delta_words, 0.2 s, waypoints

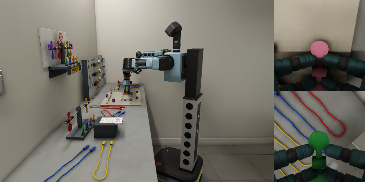R -13 325 2121, -15 98 15, 71 0 71, 11, tips 19 -14 108, 19 13 108, -19 10 108, -19 -10 109. L -98 467 1795, 0 100 0, 0 0 100, 4, tips 19 10 108, 19 -10 108, -19 -10 108, -19 10 108. Base. Camera 470, 0 24 97, 100 0 0

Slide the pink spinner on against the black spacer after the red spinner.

R right 6 up 1 away 12 tipaway 0 close 11t500503498i500495497m500494496r500506496 L left 6 up 22 near 11 tipleft 1 close 4t500498499i500504497m500505496r500495497 B500500500
